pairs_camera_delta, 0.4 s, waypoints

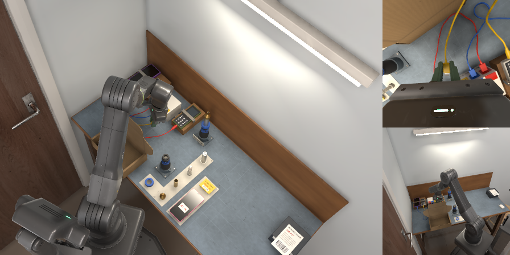R -170 -23 1793, -25 53 81, -31 -83 45, 16. Base. Camera 1644, 7 -50 -86

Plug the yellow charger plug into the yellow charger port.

position x=+18 y=-24 z=+45 rotation rx=+2.0 ry=-12.4 rz=-21.8 grip=-15 | base forward=+0 left=+0 turn_left=+0.0
